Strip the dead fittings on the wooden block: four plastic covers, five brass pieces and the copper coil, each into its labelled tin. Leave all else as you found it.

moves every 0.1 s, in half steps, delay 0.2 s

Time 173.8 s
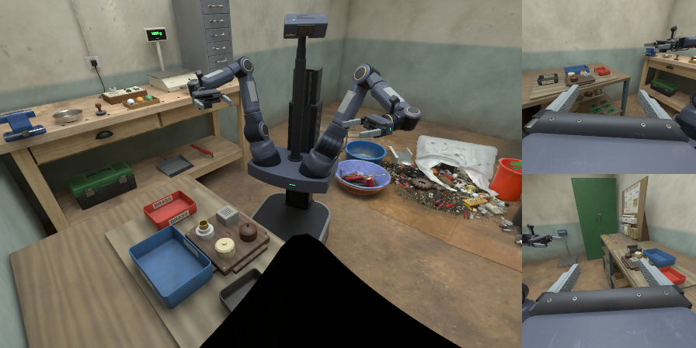C533 R454584508552507415415497448110e475568616 L577597470403507479479507598110e616570555

hold
R500496500 L500496500
R500488500e500490500 L500488500e500490500
R502478501e500478500 L500478500e500478500
R502468501e500466500 L499468502e500464500
R499460502e500460500 L500460503e500460500
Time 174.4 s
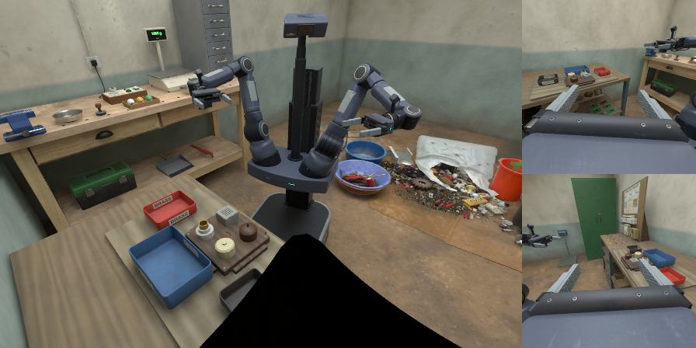C533 R454581508552507415415497448110e475566616 L577594470403507479479507598110e616568555

R499450502e500458500 L502450501e500458503
R500448500e502458501 L500448500e500458503
R500450500e502458501 L500450500e500458503
R499454502e500458500 L500454500e500458500
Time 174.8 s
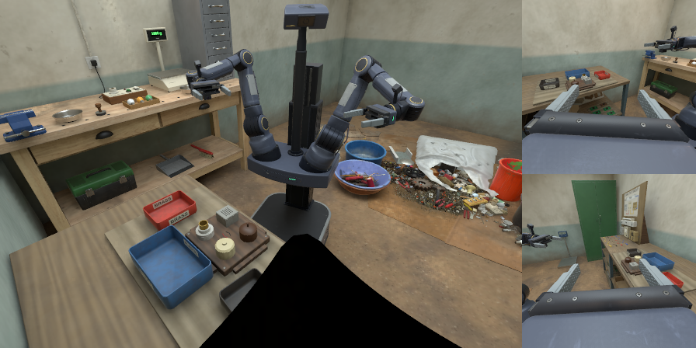C533 R454571508552507415415497448110e475557616 L577585470403507479479507598110e616560556

R499460502e500458500 L500460500e500458500
R500460500e500458500 L499460502e500458500
R500458500e500458500 L499458502e500458500
R502458501e500458500 L502458501e500458500
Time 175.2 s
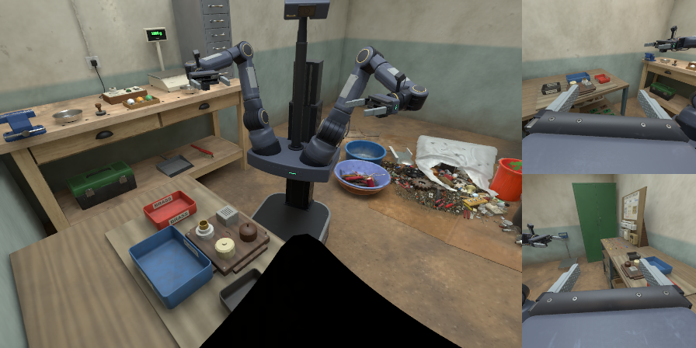C533 R453562508552507415415497448110e475548616 L577576470403507479479507598110e616551556

R502456501e500458500 L502456501e500458500
R500458500e500458500 L500458500e500458500
R499458502e500460500 L500458500e500460500
R500460500e500458500 L500460500e500458500
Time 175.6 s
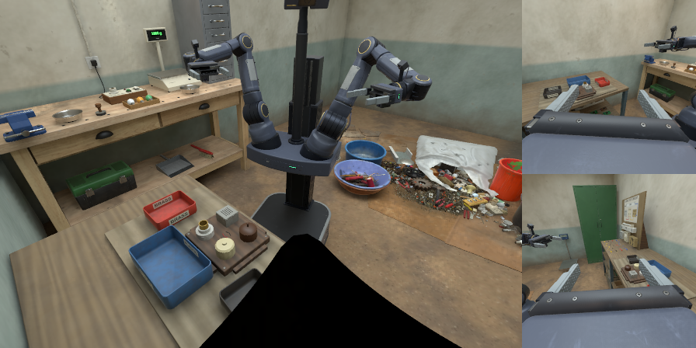C533 R454553508552507415415497448110e475540616 L577567470403507479479507598110e616542556

R500460500e500458500 L499460502e500458500
R500460500e500458500 L499460502e500458500
R499456502e500458500 L500456500e500458500
R500458503e500460500 L502458501e500458500
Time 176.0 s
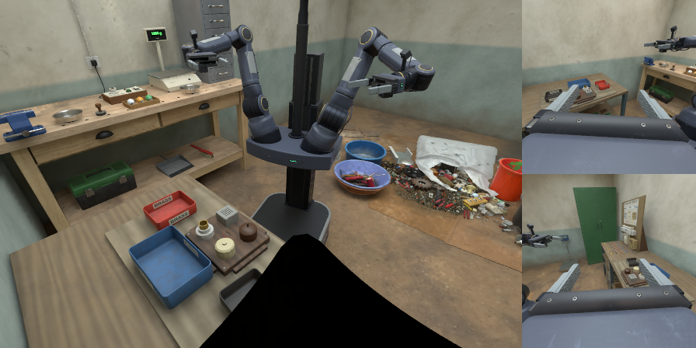C533 R454544508552507415415497448110e475531616 L577558470403507479479507598110e616533556

R500456500e500458500 L500456500e500458500
R500458500e500458500 L500458500e500458500
R500460500e500460500 L500460500e500458500
R500462503e500458500 L499462502e500458500
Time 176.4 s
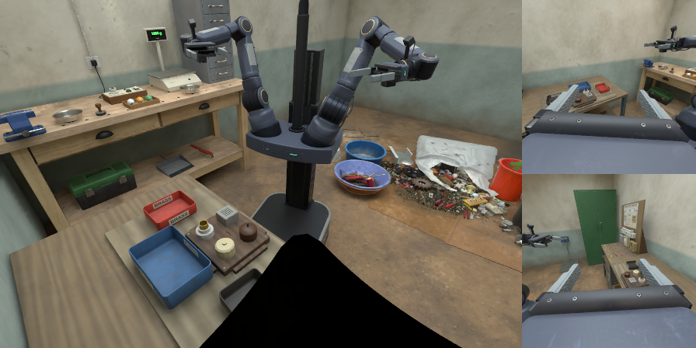C533 R454536508552507415415497448110e475522616 L577549470403507479479507598110e616524556

R500472503e498458499 L499472502e498458496
R500480500e498470499 L502480501e500470497
hold
R500498500
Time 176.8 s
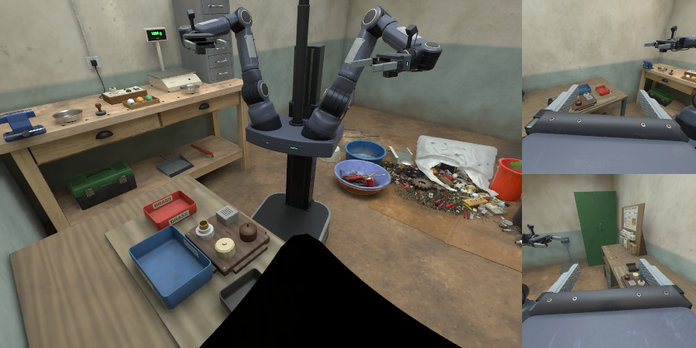C533 R454530509552507415415497448110e475515616 L577543470403507478479507598110e616517555

hold
hold
L499498502
hold
B503504498
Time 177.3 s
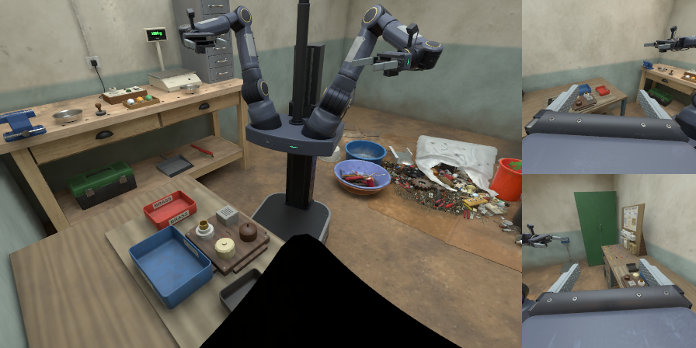C533 R454529508552507415415497448110e475514616 L577543470403507479479507598110e616516555

B508510495
B514518491
B519525488
B524531485
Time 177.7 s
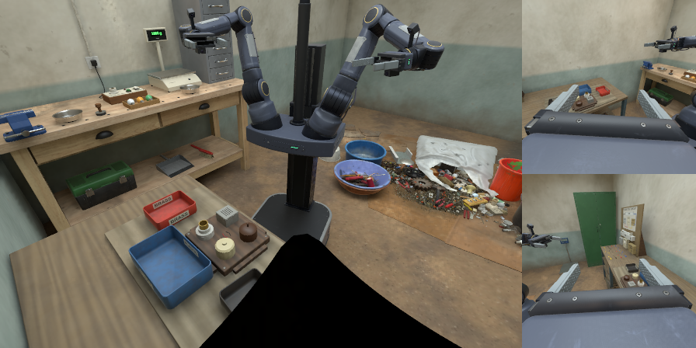C533 R454529507551507414414497448110e476514614 L577542467402507479480507598110e617516553

B529536482
B534542479
B536545478
B540550475
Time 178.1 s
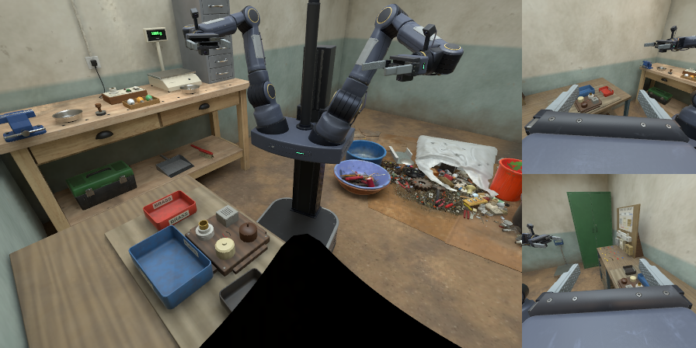C533 R458529495547507412412497453110e484514602 L580542449402507484485507599110e622516535

B541552474
B543554473
B544555472
B546557471
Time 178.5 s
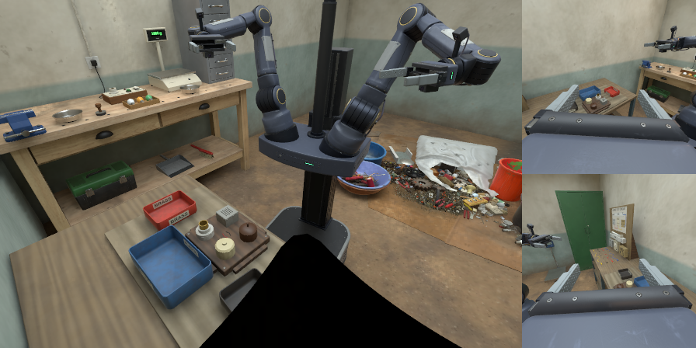C533 R465529473540507408408497460110e500514577 L582543418401507492493507600110e632516497

B544555473
B544555473
B542552474
B538547476
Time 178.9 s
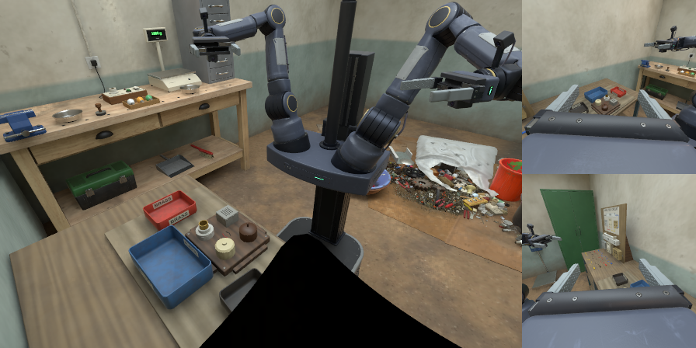C533 R468529452532507405405497468110e513514552 L580543387400507501501507600110e637516461

B534543479
B531539481
B527534483
B521527486
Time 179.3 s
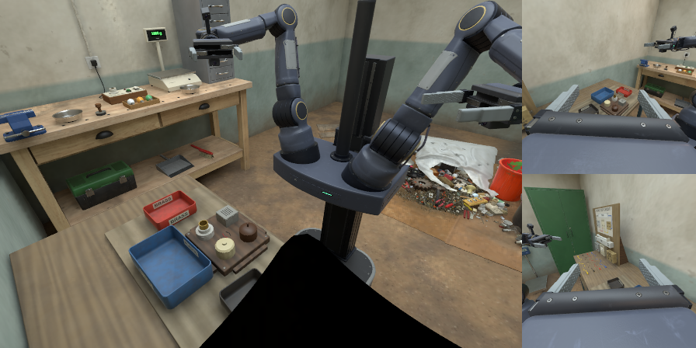C533 R470529435526507404403497474110e521514532 L578543363401507507508507599110e639516433

B517522489
B511514493
hold
hold
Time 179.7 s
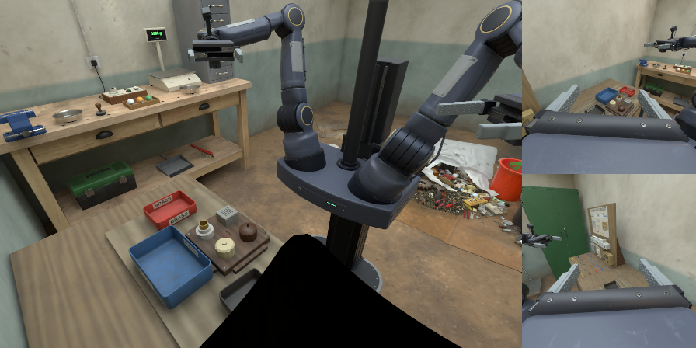C533 R471529426522507403403497477110e525514522 L576543350401507511511507599110e639516419

hold
hold
hold
hold
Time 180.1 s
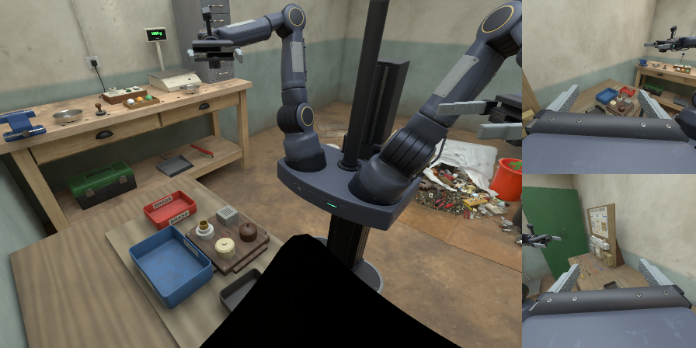C533 R470529427522507403403497478110e525514522 L575542351401507511511507599110e639516419

hold
R498532479503520485462
R494568457507540470500
R495596452513546468500
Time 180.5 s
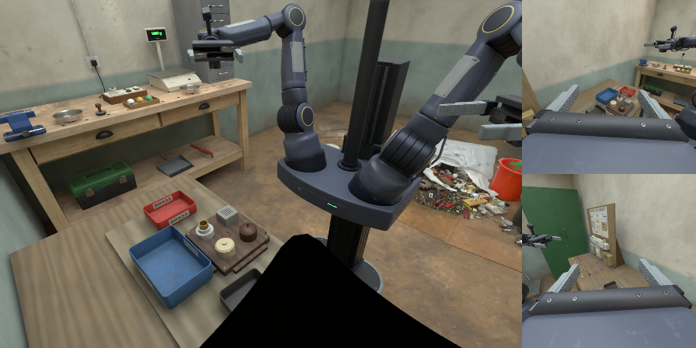C533 R470532425517507402402501483110e526514522 L575543351401507511511507599110e639516419

R496608458519544470500
R495620462525542471500
R497620466530536475500
R499624470535532478500
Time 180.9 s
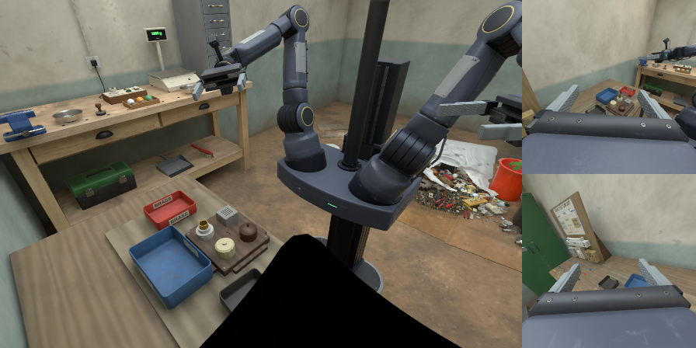C533 R469553415489519402404523515093e528515524 L576543351401507511511507599110e639516419

R500624473538528481500
R500626476539526484500
R500626480539522486500
R500624483541520490500
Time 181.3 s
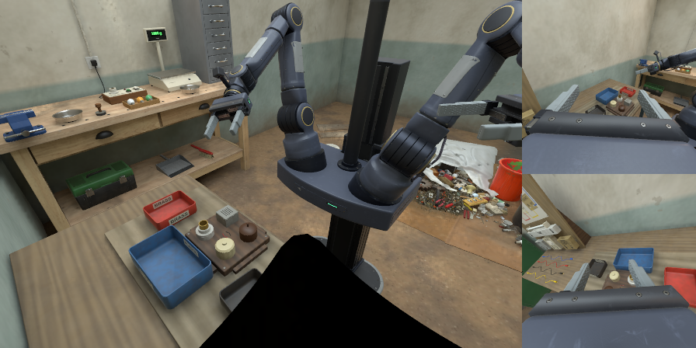C533 R469579409474546415414528542072e518512516 L576543351401507511511507599110e639516419

R502626484545520493500
R500624486546520494500
R500618490545520495500
R501604496541518498500
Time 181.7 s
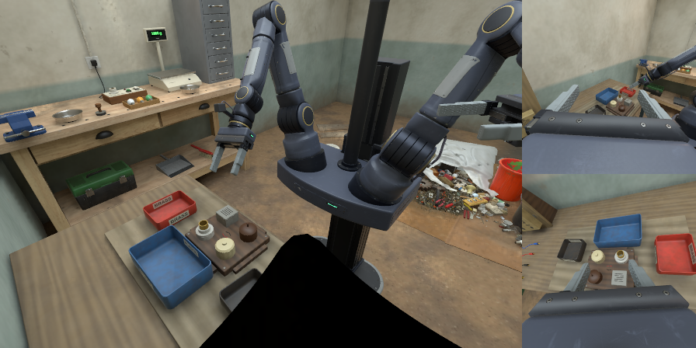C533 R469606405466571438423516561072e501512498 L576543350401507511511507599110e639516419

R501580498532514501500
R500546500519508501500
R502520501
R500504503503502500500
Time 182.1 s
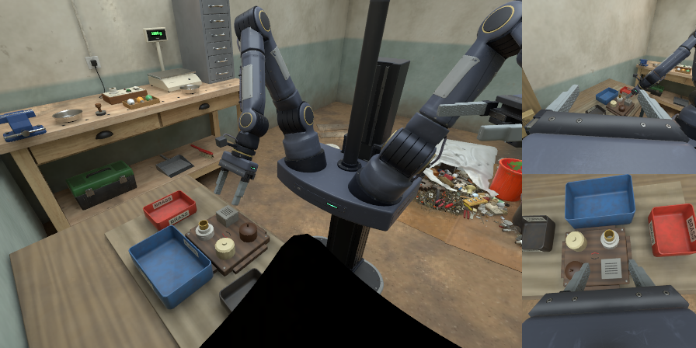C533 R469623404461583461429501571072e491516479 L575543350401507511511507599110e639516419

R500500503
hold
hold
hold
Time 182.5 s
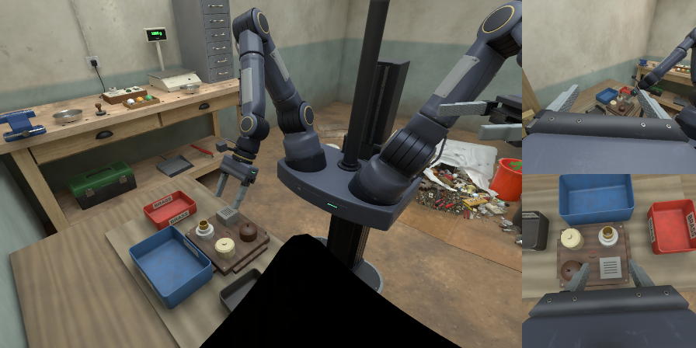C533 R469624404461584462430500571072e491516478 L576543350401507511511507599110e639516419

hold
hold
R500498503
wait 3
R497536500
R496570499e457532447
R497574500
R499554502
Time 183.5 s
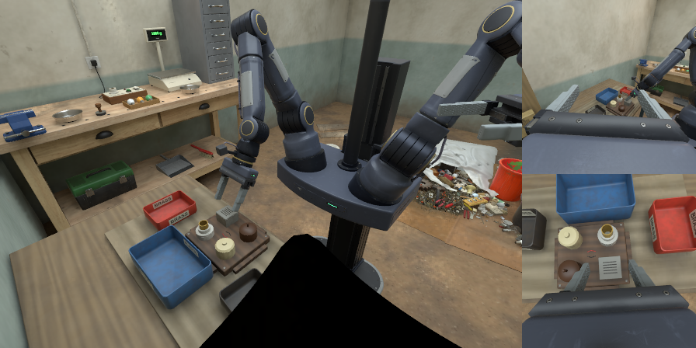C533 R469631404461584462430500571072e487519472 L576543350401507511511507599110e639516419

R502528501
R502510501
hold
R500498503500500500460
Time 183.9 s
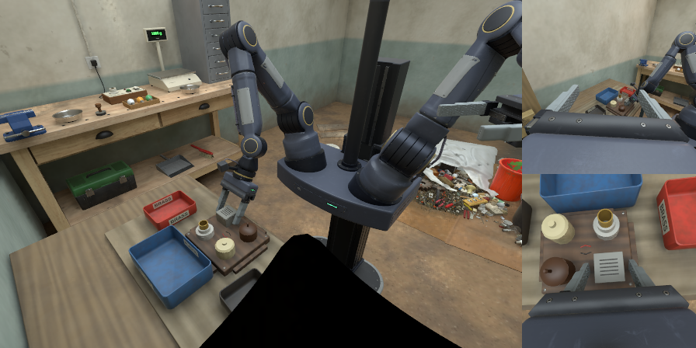C533 R469639403461584462430500571072e482524467 L575543350401507511511507599110e639516419

R500498503500500500460
R500498503500500500460
hold
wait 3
R500500503499500502460
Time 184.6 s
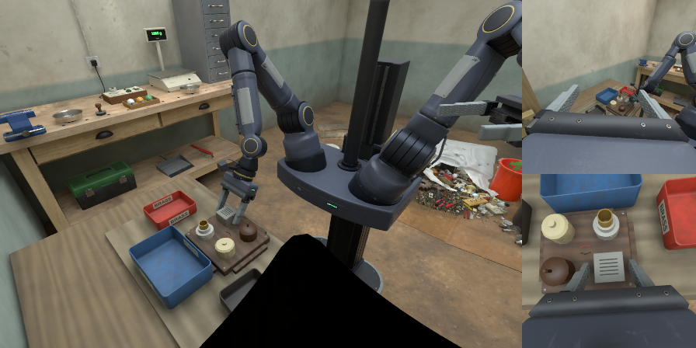C533 R469639404461584462430500572068e482524467 L575543350401507511511507599110e639516419

R500500503499500502460
R502500501500500500490
R502498501500500500490
R502490501500500500490
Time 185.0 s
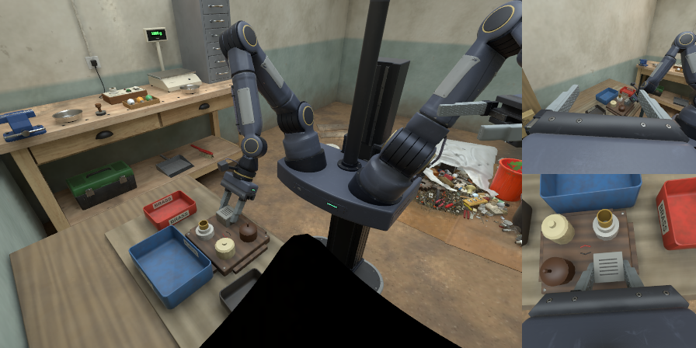C533 R469639404461584462430500572048e482524467 L575543350401507511511507599110e639516419

R502482501
R500484503
hold
hold
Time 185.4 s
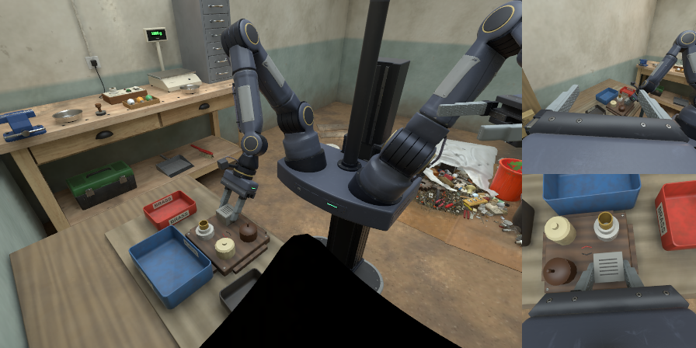C533 R469636404461584462430500572048e483522469 L576543350401507511511507599110e639516419

hold
R499470502
R497442498
R479436475
R457450450
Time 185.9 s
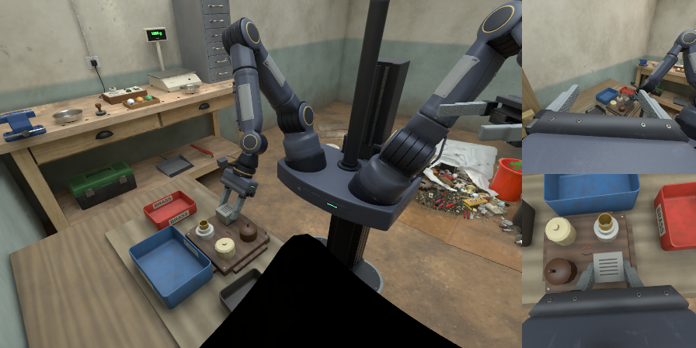C533 R468633404461584462430500572048e487519473 L575543350401507511511507599110e639516419

R439470431
R433486425
R429494420
R431500421
